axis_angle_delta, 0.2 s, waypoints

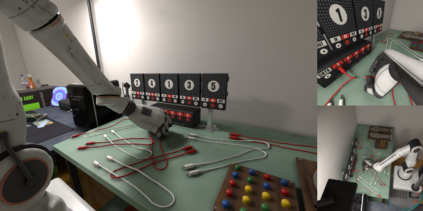R 576 28 787, 53 22 -82, 38 -92 0, 5, tips 24 48 155, 25 86 157, 9 62 105, -14 57 94, -31 55 84. Base. Camera 47 -379 1097, 77 58 -28, 59 -81 -6

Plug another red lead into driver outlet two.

position: 0.5 -1.4 -0.4; rotation: -0.04 0.05 -1.00 3.6; gripper: 0.5; thumb: 0.0 0.1 0.0; index: 0.0 0.0 -0.1; middle: 0.0 0.0 0.0; ring: 0.0 0.0 0.0; little: 0.1 0.0 -0.1
base: 0.0 0.0 0.0
